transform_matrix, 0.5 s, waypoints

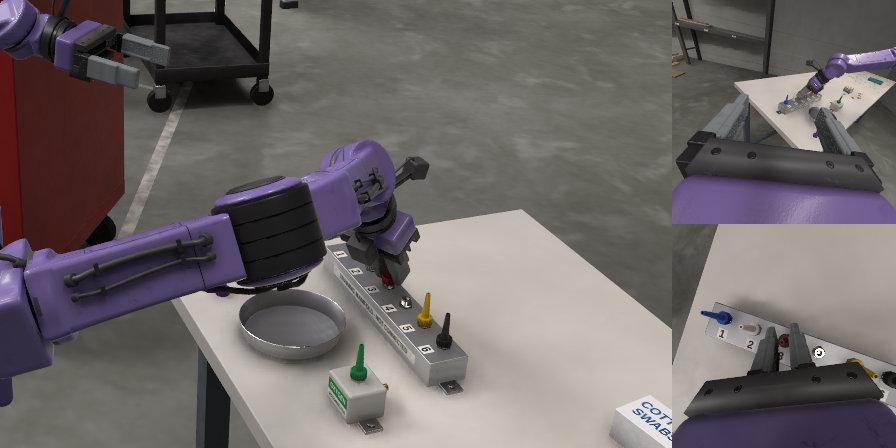R 661 -3 62, 46 26 -85, 48 -88 0, 19. L 427 357 241, 74 -67 -11, -67 -74 0, 94. Camera -23 -1131 819, 41 78 -47, 90 -43 8
right matrix: 0.744 0.482 0.463 0.661 0.408 -0.876 0.257 -0.003 0.529 -0.002 -0.849 0.062; gripper: 0.019
left matrix: 0.078 -0.670 0.738 0.427 -0.071 -0.742 -0.666 0.357 0.994 -0.001 -0.105 0.241; gripper: 0.094

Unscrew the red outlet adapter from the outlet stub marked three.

right matrix: 0.245 0.957 0.153 0.659 0.811 -0.289 0.509 -0.001 0.531 0.000 -0.847 0.062; gripper: 0.000
left matrix: 0.078 -0.670 0.739 0.427 -0.071 -0.743 -0.666 0.358 0.994 -0.001 -0.105 0.241
